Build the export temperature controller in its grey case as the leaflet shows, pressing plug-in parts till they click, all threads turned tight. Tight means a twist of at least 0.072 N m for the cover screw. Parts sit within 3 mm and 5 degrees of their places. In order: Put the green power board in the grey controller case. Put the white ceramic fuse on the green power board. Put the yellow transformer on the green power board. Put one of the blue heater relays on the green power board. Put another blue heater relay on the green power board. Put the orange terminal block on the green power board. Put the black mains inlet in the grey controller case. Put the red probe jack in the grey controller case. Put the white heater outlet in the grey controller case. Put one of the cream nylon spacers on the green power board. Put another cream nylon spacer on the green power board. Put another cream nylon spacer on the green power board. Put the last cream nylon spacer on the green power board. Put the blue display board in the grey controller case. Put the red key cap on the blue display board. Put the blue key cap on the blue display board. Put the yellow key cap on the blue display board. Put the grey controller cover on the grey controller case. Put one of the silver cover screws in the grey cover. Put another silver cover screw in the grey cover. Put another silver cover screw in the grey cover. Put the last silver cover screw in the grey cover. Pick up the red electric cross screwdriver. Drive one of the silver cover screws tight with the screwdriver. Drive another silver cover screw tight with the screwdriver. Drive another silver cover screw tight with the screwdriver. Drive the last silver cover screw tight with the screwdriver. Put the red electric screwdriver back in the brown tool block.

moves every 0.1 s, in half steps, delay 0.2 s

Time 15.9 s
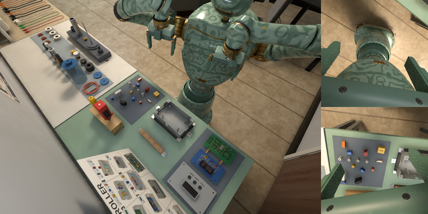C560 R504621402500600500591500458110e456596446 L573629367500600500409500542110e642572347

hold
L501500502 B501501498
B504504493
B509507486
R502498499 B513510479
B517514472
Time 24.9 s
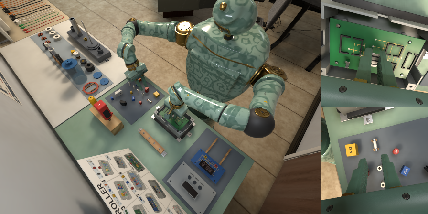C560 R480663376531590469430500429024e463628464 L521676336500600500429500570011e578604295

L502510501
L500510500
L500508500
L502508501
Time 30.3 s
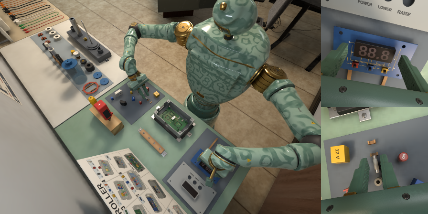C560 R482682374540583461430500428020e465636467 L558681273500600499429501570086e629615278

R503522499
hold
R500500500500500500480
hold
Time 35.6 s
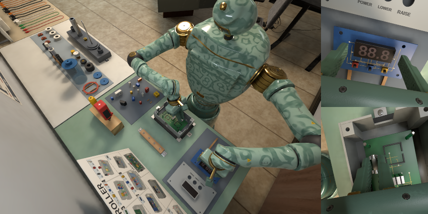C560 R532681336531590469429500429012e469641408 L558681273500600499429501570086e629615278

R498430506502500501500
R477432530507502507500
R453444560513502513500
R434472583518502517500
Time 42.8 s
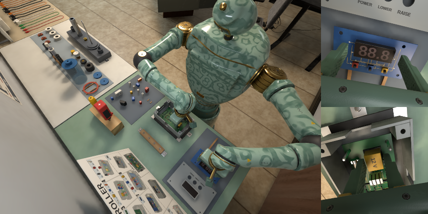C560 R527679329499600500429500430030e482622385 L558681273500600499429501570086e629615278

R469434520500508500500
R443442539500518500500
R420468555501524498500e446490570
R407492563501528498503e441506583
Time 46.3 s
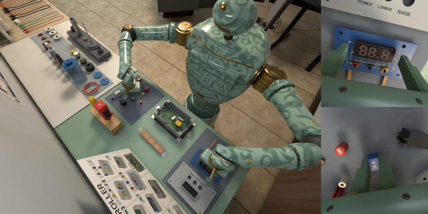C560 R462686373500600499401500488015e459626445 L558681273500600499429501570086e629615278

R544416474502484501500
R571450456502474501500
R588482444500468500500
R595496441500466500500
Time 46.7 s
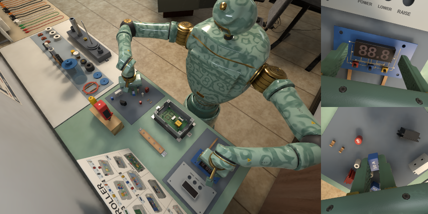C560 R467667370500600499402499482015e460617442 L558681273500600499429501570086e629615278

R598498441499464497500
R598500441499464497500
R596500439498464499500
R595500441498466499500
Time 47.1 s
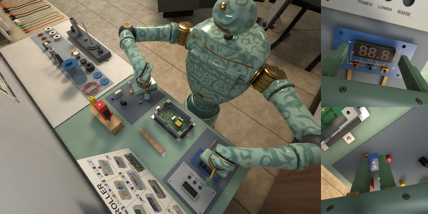C560 R487664357500600500410500457015e462614424 L558681273500600499429501570086e629615278

R590504445498468499500
R568520459498474499500
R544540474498484499500
R519550486498492499500
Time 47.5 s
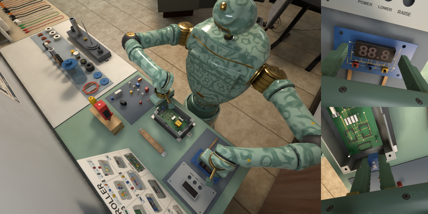C560 R508665344500600500424500435015e469613404 L558681273500600499429501570086e629615278

R505550496
R500542500
R501532503
R501516503
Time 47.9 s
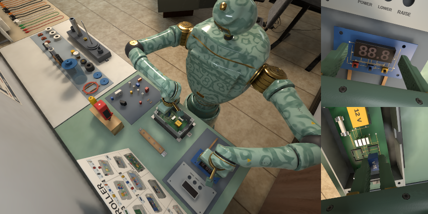C560 R513675340500600500430500429015e472619398 L558681273500600499429501570086e629615278

hold
hold
R500506500
R500514500500498500500
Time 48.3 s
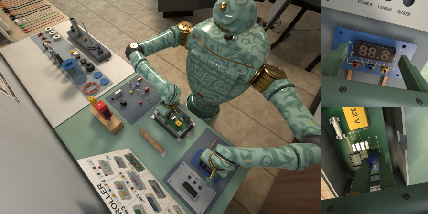C560 R513679340500600500430500429015e471622399 L558681273500600499429501570086e629615278

R501516503
R501514503e500516500
R501514503
R499520502
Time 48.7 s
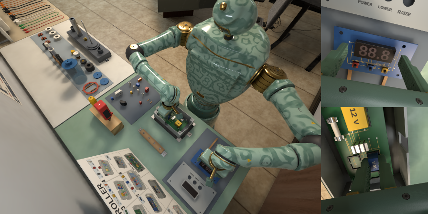C560 R513682340500600500430500428015e471623399 L558681273500600499429501570086e629615278

hold
hold
R501510503
R501502503
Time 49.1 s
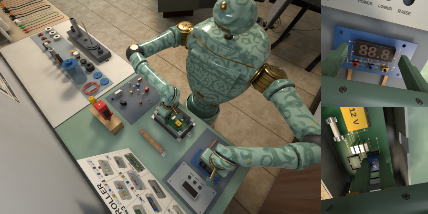C560 R513682340500600499430500428015e471624399 L558681273500600499429501570086e629615278

R501500503
hold
hold
hold
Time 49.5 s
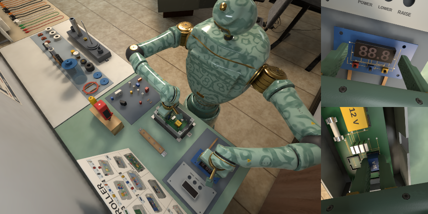C560 R513682340500600500430500428015e471624399 L558681273500600499429501570086e629615278

R500500500500500500510
R500500500500500500505
hold
R502498501
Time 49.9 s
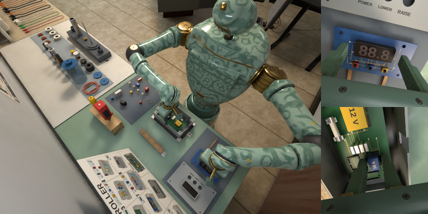C560 R513682340500600500430500428025e471624399 L558681273500600499429501570086e629615278

R502496501
R502482501
R500464500
R499446502
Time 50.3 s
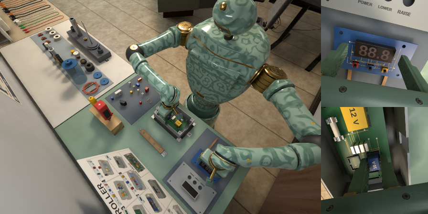C560 R513681340500600500430500428020e471624399 L558681273500600499429501570086e629615278

R496434507
R479430527502498501500
R460442553
R443468575500496500500
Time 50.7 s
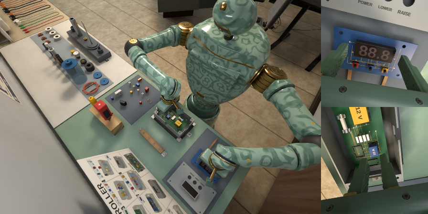C560 R512669341500600499431500428020e471617400 L558681273500600499429501570086e629615278

R431492588500496500504
R427502593503496499500
R429506595503496499500
R427506593502496501500
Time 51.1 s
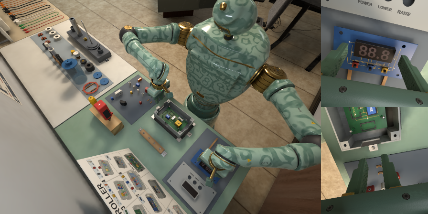C560 R499663358500600499433499426024e464612417 L558681273500600499429501570086e629615278

R426504595502496501500
R426506595502496501500
R427506593502496501500
R429512592502496501500
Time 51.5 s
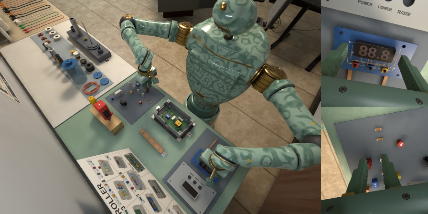C560 R483664379500600499435499424024e460612444 L558681273500600499429501570086e629615278

R435522586
R453544562502498501500
R473564537
R487564515
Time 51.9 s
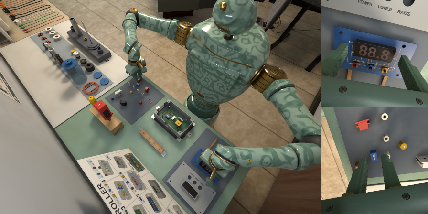C560 R469668397500600499437499423024e465616468 L558681273500600499429501570086e629615278

R497550505
R501526503
hold
hold
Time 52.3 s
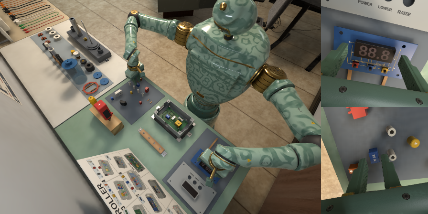C560 R467680400499600500437499422024e466621472 L558681273500600499429501570086e629615278

hold
R500516500
R500532500500502500500
R500524500
R500510500
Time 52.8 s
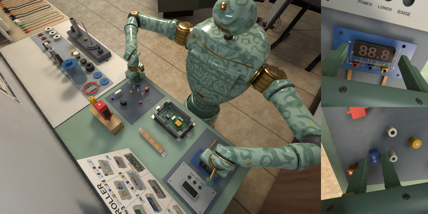C560 R467682400499600500437499422024e466622472 L558681273500600499429501570086e629615278

hold
hold
R502498501500500500476
hold
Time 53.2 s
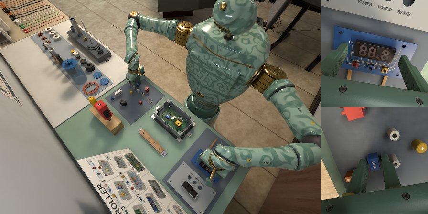C560 R466686400499600500436499423024e466623472 L558681273500600499429501570086e629615278

hold
hold
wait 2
R500458500
R504416498
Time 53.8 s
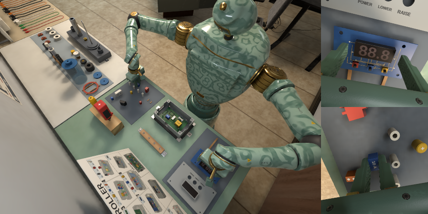C560 R467686400499600500436499423015e466623472 L558681273500600499429501570086e629615278

R521404483
R540416462501502498500
R560448439501504498500
R576480423
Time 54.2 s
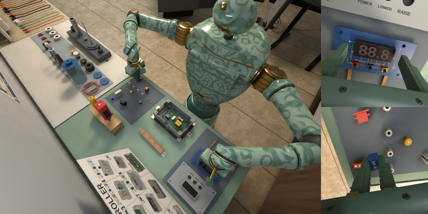C560 R470669398499600499436499423015e466619471 L558681273500600499429501570086e629615278

R583494416500504500500
R585498417498504499500
R585500417498504499500
R585500417498504499500
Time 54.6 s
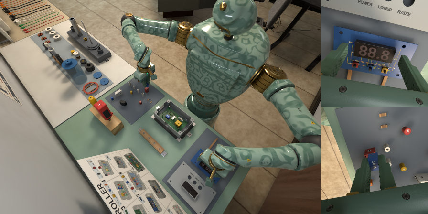C560 R485664381499600501434500425015e461614451 L558681273500600499429501570086e629615278

R586500416498504499500
R585500417498504499500
R585500417498504499500
R579504423498504499500
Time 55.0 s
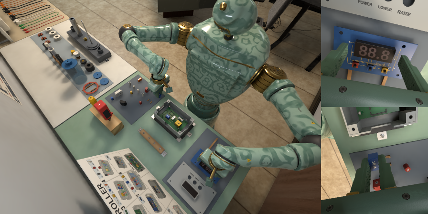C560 R503664362499600501432500427015e462614424 L558681273500600499429501570086e629615278

R561522442
R539540464497502501500
R517550482
R506550494
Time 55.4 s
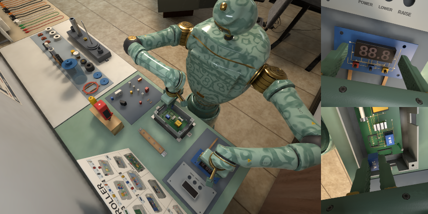C560 R518668348500600501430501429015e470615402 L558681273500600499429501570086e629615278

R501542498
R501532503
R501516503
R502506501
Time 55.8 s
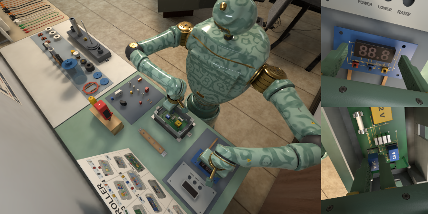C560 R519678346499600500429500429015e471621399 L558681273500600499429501570086e629615278

R500500500
hold
hold
R501506503
R499512502
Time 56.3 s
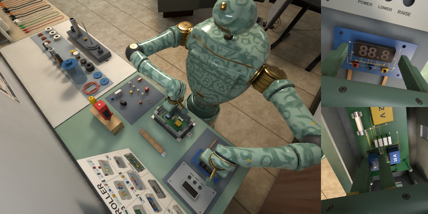C560 R519679346499600500429500429015e471623399 L558681273500600499429501570086e629615278

R499514502
R499512502
R502512501
R500518500
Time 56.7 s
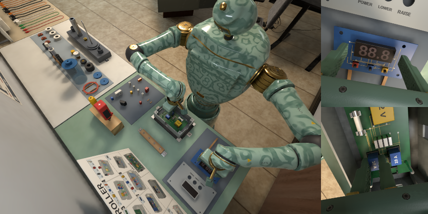C560 R519682346500600500429500429015e471624399 L558681273500600499429501570086e629615278

hold
hold
R499508502
R499500502
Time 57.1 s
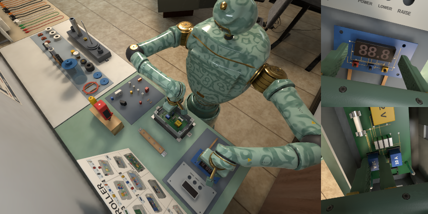C560 R519682346499600500429499429015e471624399 L558681273500600499429501570086e629615278

R499498502
hold
R502498501
hold
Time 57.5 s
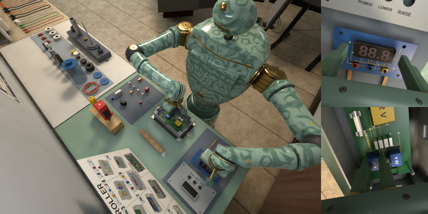C560 R519682346500600500430500429015e471624399 L558681273500600499429501570086e629615278

R502498501500498500510
R500498500500498500505
R500496500
R502482501
R502464501
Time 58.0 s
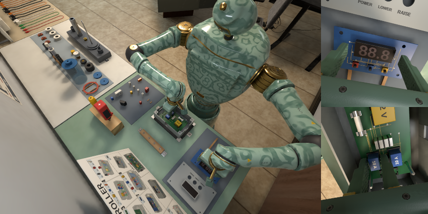C560 R519682346499600500430500429020e471624399 L558681273500600499429501570086e629615278

R502446501
R496434507500498500500
R477432530501480498500
R455442559501460498500
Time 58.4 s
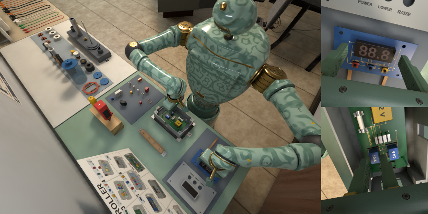C560 R519676346499600500430500429020e471619399 L558681273500600499429501570086e629615278

R436466580500446500500
R427492593500436500508
R424504598503432499500
R423504600502432501500
